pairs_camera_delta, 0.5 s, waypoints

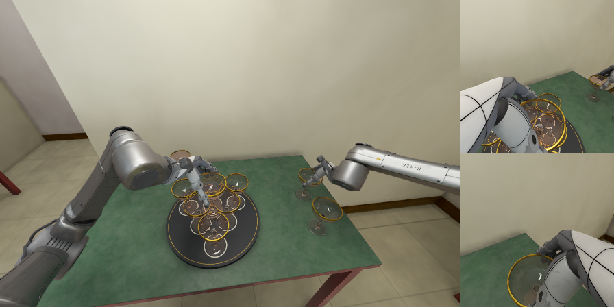R 347 98 771, -40 43 81, 70 -42 58, 95, tips 9 -7 133, 25 108 136, 6 99 135, -11 101 132. L -59 97 541, 52 70 49, -4 60 -80, 104, tips 9 10 133, 25 -111 135, 7 -111 136, -11 -110 132. Base. Camera 660, 0 -80 -60

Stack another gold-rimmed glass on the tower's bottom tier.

R: position x=+0 y=-7 z=-6 rotation rx=-0.1 ry=-0.4 rz=-0.3 grip=-20 thumb thumb_x=+0 thumb_y=+24 thumb_z=+2 index index_x=-1 index_y=-9 index_z=+2 middle middle_x=+0 middle_y=-7 middle_z=-1 ring ring_x=+0 ring_y=+0 ring_z=+0 | L: position x=+1 y=-9 z=-6 thumb thumb_x=+0 thumb_y=-1 thumb_z=+0 index index_x=+0 index_y=-2 index_z=-1 middle middle_x=+0 middle_y=-1 middle_z=+0 ring ring_x=+0 ring_y=-3 ring_z=+0 | base forward=+0 left=+0 turn_left=+0.0
